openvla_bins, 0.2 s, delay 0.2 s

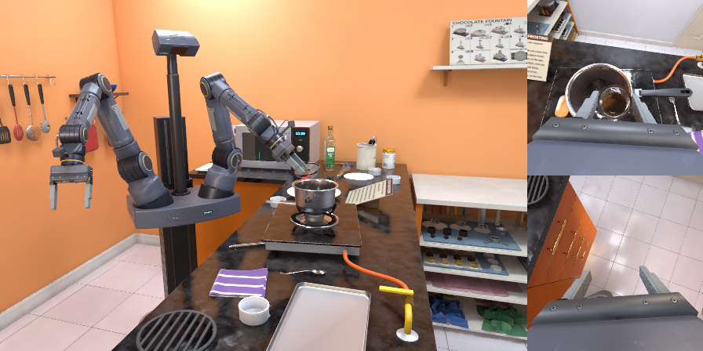R -591 90 1184, 6 98 -19, -99 4 -10, 88. L 140 -23 1396, 70 72 -1, -26 23 -94, 59. Base. Camera 1430, -1 -97 -24

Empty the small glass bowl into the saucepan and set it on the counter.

128 128 128 128 128 128 204 128 131 129 119 124 144 125 128 128 128
